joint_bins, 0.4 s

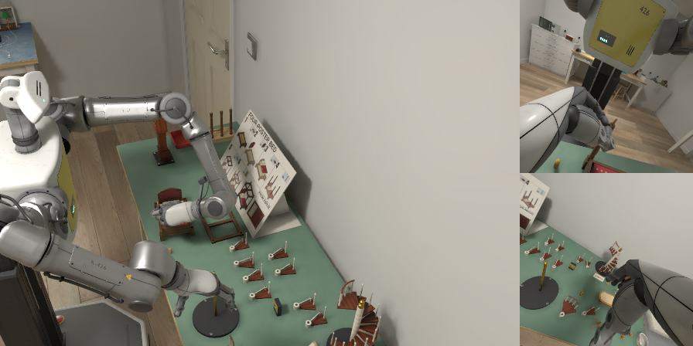R joints 14 141 -47 123 -35 13 159, 439 -476 310, 0 0 -100, 100 0 0, 104, tips 9 -10 133, 25 112 135, 7 113 135, -11 113 131. L joints 98 14 -128 77 -24 98 95, 383 58 155, -38 78 -50, 90 43 -2, 0, tips 19 -44 122, 19 -62 124, 7 -48 73, -11 -45 65. Torso joints 692. Base. Camera 346 -1270 1376, 21 75 -63, 97 -25 3

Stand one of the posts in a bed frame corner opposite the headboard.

128 128 128 128 128 128 128 255 128 128 128 128 128 128 128 128 128 128 128 128 128 128 128 128 128 128 128 0 128 134 129 128 124 129 128 128 129 128 129 130 128 128 128 128
